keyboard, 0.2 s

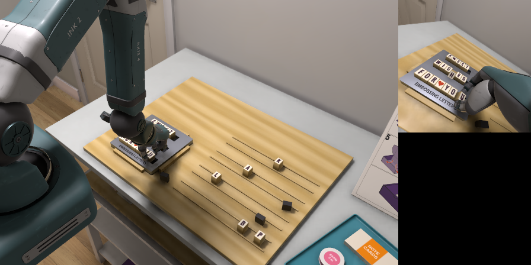R -142 778 761, -22 97 6, 69 11 72, 10, tips 15 28 125, 15 62 126, 7 44 71. Base. Camera 1627, -1 68 74, 100 1 0

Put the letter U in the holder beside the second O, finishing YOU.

> a3 f1 w3 x10
